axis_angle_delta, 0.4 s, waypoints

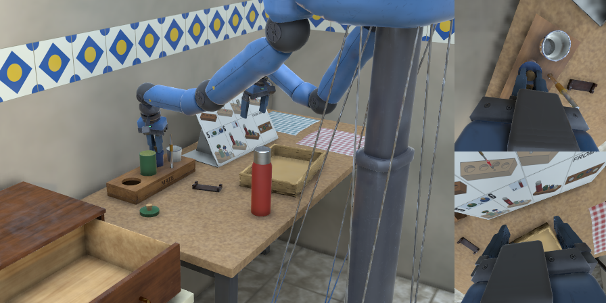R 597 -261 182, 18 -1 -98, -5 -100 0, 94. L 697 152 117, 12 -22 -97, -88 -47 -1, 18. Base. Camera -859 1402 866, 65 -67 -36, -72 -69 0

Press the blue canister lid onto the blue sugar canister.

right position: 0.6 0.0 -0.3; rotation: -0.19 0.93 -0.33 0.8
left rotation: -0.91 0.42 0.05 0.6; gripper: 4.2
base: 0.0 0.0 0.0
